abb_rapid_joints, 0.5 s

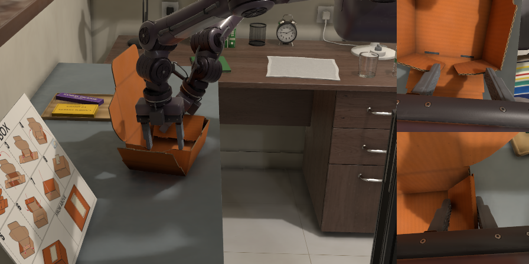R joints 65 19 -100 77 -44 -46 142, 572 -50 47, 54 -5 -84, -14 -99 -3, 37. L joints 87 23 -121 65 -59 20 40, 546 170 88, -11 -12 -99, -99 10 10, 71. Torso joints 833. Base. Camera 349 1621 739, 7 -92 -39, -100 -9 2
T_ROB_R: MoveAbsJ [64.6,18.9,-100.3,76.6,-43.7,-46.0,142.0], vmax, fine, tool0;
T_ROB_R: g_MoveTo 37.3;
T_ROB_L: MoveAbsJ [86.9,23.3,-120.8,65.1,-58.7,19.5,40.1], vmax, fine, tool0;
T_ROB_L: g_MoveTo 70.6;
Set_torso [832.8];
Set_base [0.0,0.0,0.0];

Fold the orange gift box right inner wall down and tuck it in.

T_ROB_R: MoveAbsJ [63.9,18.8,-100.9,74.9,-44.2,-45.1,141.3], vmax, fine, tool0;
T_ROB_R: g_MoveTo 27.0;
T_ROB_L: MoveAbsJ [86.9,23.1,-120.8,64.8,-58.7,19.7,40.0], vmax, fine, tool0;
